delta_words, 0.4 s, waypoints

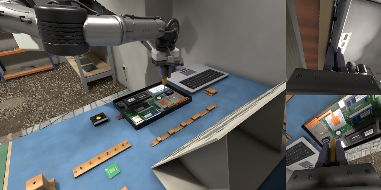R 73 269 570, 0 100 0, -97 0 -24, 16. L 219 394 877, 55 0 -83, 0 -100 0, 5. Base. Camera 406, -4 54 84, 100 7 0

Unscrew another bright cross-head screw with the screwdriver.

R right 2 down 3 away 3 ccw 57 close 16 L right 0 tipaway 0 close 5 B500500500
